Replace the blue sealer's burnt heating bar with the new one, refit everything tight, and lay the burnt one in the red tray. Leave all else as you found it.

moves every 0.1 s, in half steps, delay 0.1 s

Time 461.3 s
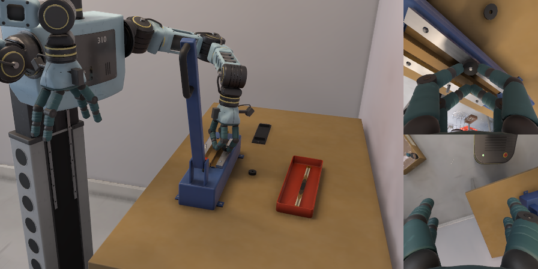C523 R432584463500600500557500582112t519434631i519566631m481566631r481434631e356526452 L518636555488599495533500406018t519517630i519483630m481494626r481505626e509576633

L502498521501640498500
L507498520500638500500i500523489m500510495r500490494
L510498520500638500500e506492492
L514500515500638500500e507488490
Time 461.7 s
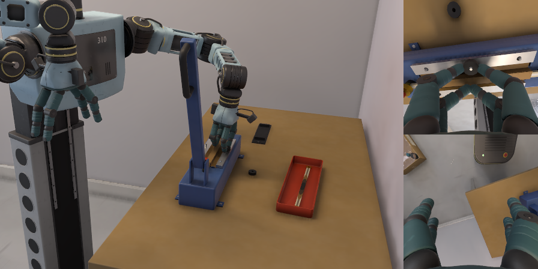C523 R432584463500600500557500583112t519434631i519566631m481566631r481434631e356526452 L518636559489599506451500413018t519517630i519483630m481494626r481505626e509576631

L516498512501640498500
L519498509501640498500t500485494i500524489m500511494r500489494
L519500504500640500500
L520498500500638500500
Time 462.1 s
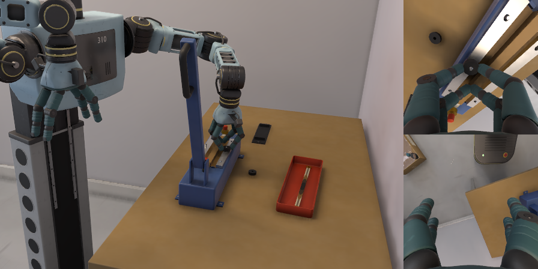C523 R432584463500600500557500583112t519434631i519566631m481566631r481434631e356526452 L522636561497599512402500479018t519517630i519483630m481494626r481505626e510575630

L518498496500638500500
L518498493498638499500
L515500489498640499500
L511500485500640500500
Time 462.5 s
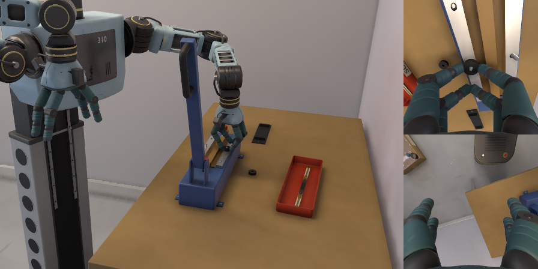C523 R432584463500600500557500583112t519434631i519566631m481566631r481434631e356526452 L525636561506599511413500550018t519517630i519483630m481494626r481505626e510574630

L508498486501632498500
L504498488500592500500
L501498496500546500500
L498498499500514500500
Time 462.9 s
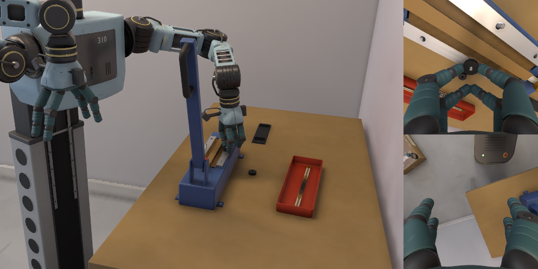C523 R432584463500600500557500582112t519434631i519566631m481566631r481434631e356526452 L527636558512599503476500597018t519517630i519483630m481494626r481505626e510573631

Lt500487495i500521491m500508496r500492496
Lt500493498i500513495m500501500r500499500
Lt500495498i500510496m500498501r500502501
hold
L499498502t500497499i500505498
L499494502t500499500i500501500m500501499r500499499
L496492505500476500500t500502500i500498500m500499500r500501500
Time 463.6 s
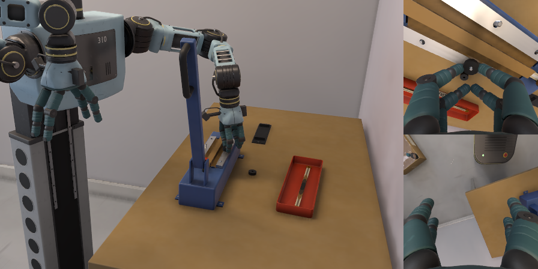C523 R432584463500600500557500582112t519434631i519566631m481566631r481434631e356526452 L527636558512599503478500598020t519518630i519482630m481492627r481507627e510573632

L495492511500430500500t500504500i500497500m500497500r500503500
L489496515500390500500t500504500i500496500m500496500r500504500
L487498515500368500500e504502491
L485500514500362500500i500498500m500491502r500509502e504500491
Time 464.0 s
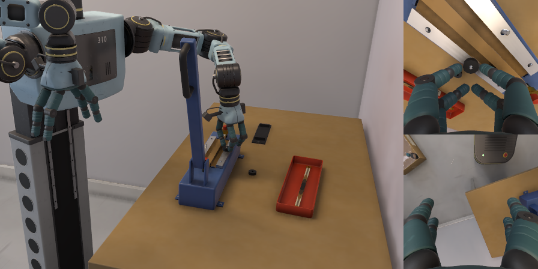C523 R432584463500600500557500582112t519434631i519566631m481566631r481434631e356526452 L526635559510599507447500585027t519522630i519479631m481490627r481510627e510573631

L482500511500362500500m500490503r500511503
L480500507500362500500m500490503r500510503
L478500503500362500500t500501500r500507502
L478498499500360500500m500496501
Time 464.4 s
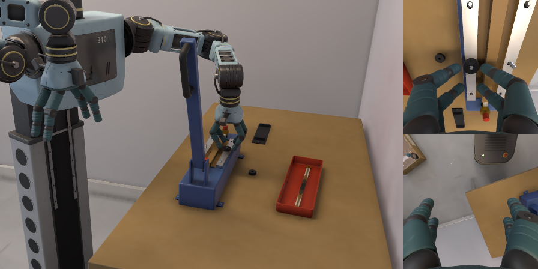C523 R432584463500600500557500582112t519434631i519566631m481566631r481434631e356526452 L523636561502599512402500518030t519523631i519477631m481481630r481519630e511574630

L481498496500360500500
L483498493500360500500
L484500488500362500500
L486500485500362500500
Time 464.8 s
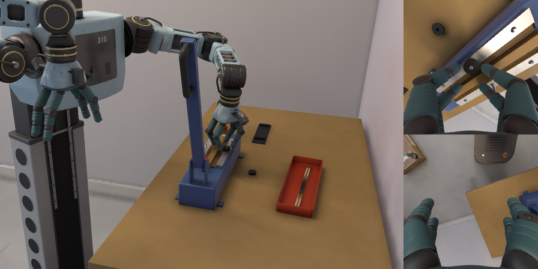C523 R432584463500600500557500582112t519434631i519566631m481566631r481434631e356526452 L520635560492599510422500438031t519524631i519477631m481477631r481523631e510575630

L490500483500362500500r500501500
L496498482500360500500e496500509
L499498482500360500500e497496508
L503498482500360500500
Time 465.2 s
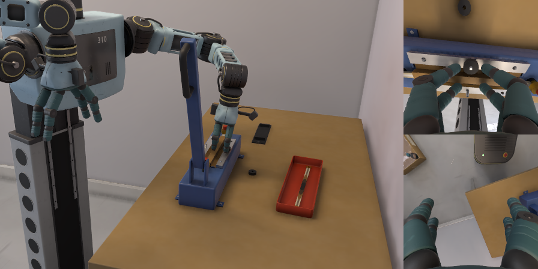C523 R432584463500600500557500582112t519434631i519566631m481566631r481434631e356526452 L518636557488599501494500400031t519524631i519477631m481477631r481523631e509576631

L506500485500362500500
L511500485500362500500
L514498488498362499500
L516498492498362499500
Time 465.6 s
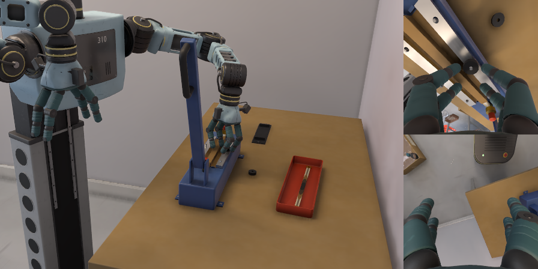C523 R432584463500600500557500582112t519434631i519566631m481566631r481434631e356526452 L519636554491599492571500429031t519524631i519477631m481477631r481524631e508576633

L518500496500362500500
L517500500499360502500
L518500503499360502500
L517498507498360499500i500499500e501500498
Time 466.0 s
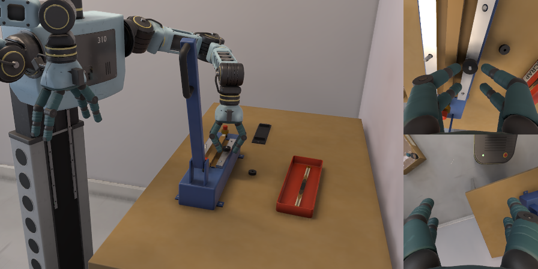C523 R432584463500600500557500582112t519434631i519566631m481566631r481434631e356526452 L523636552501599488600500506031t519524631i519477631m481477631r481524631e508577634

L515500511500362500500e504500495
L511502515500362500500
L509504519500362500500
L505504516500386500500
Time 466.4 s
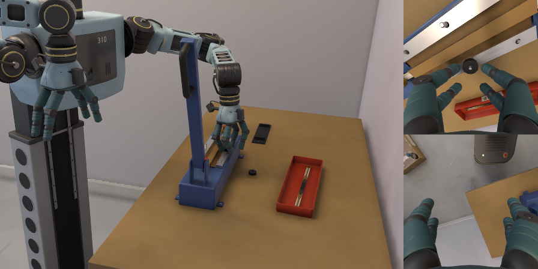C523 R432584463500600500557500582112t519434631i519566631m481566631r481434631e356526452 L526636554510599492562500579031t519524631i519476631m481477631r481524631e508577634

L503502510500430500500
hold
hold
hold
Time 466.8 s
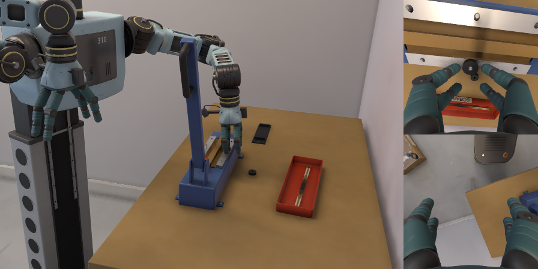C523 R432584463500600500557500582112t519434631i519566631m481566631r481434631e356526452 L527636556512599498515500599031t519524631i519476631m481477631r481524631e508579633

hold
Lt500496500i500504500m500504500r500496500
hold
Li500504500r500496500
Lt500496500i500504500m500504500r500496500
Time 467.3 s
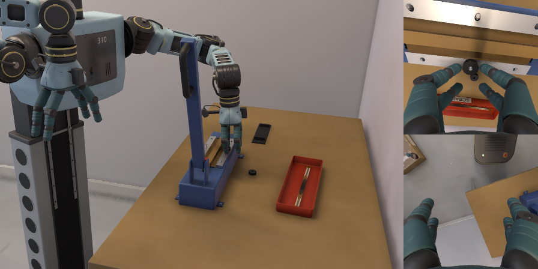C523 R432584463500600500557500582112t519434631i519566631m481566631r481434631e356526452 L527636556512599498515500599026t519521631i519479631m481479631r481521631e508579633

Li500504500r500496500
Lt500498500i500500501m500501500r500499500
Lt500490496i500518493m500516494r500484494
Lt500479490i500534481m500531483r500469483
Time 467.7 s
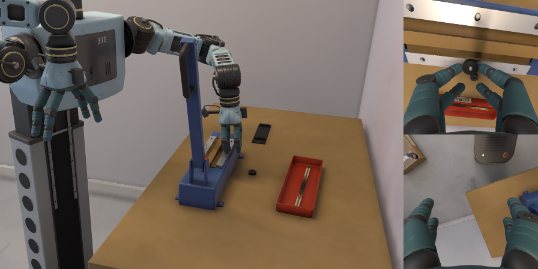C523 R432584463500600500557500582112t519434631i519566631m481566631r481434631e356526452 L527636556512599498515500599022t519519631i519480631m481483631r481517631e508579633

Lt500474486i500540473m500536476r500464476
Lt500477488i500536477m500523484r500477484
Lt500477489i500535479m500521486r500479486
Lt500478490i500534481m500520488r500480488
